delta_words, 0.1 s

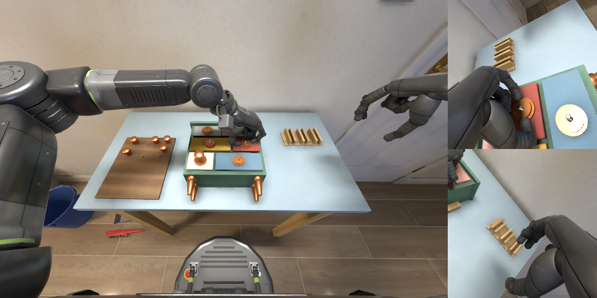R 343 238 247, 0 100 0, -33 0 94, 55, tips 15 12 125, 24 81 125, 6 82 125, -10 40 66, -22 39 59. L 69 368 296, 2 100 -8, -97 0 -26, 17, tips 17 -24 107, 19 -67 108, 6 -45 63, -10 -43 56, -22 -42 51. Base. Head 0 46. Camera 467, 0 80 60, 100 0 0

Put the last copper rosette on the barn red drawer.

R right 0 open 1t500499500i500500500m500500500r500500500l500501500 L right 0 close 15t501490496i501510495m500500500r500501501l500500500 B500500500
